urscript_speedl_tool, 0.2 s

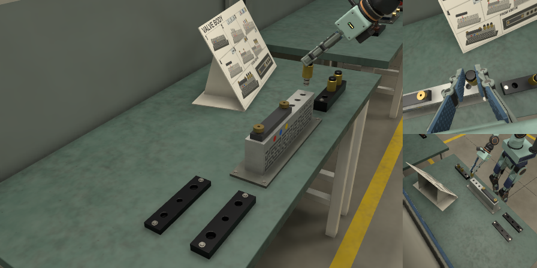R 287 366 1018, -57 72 39, 57 0 82, 23. Base. Camera 1410, -3 51 86, 100 5 0

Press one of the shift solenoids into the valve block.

speedl(in_tool([-0.013, -0.069, 0.028, 0.11, 0.01, -0.10]), a=5)
rq_move(232)
set_base([0.000, 0.000, 0.00])
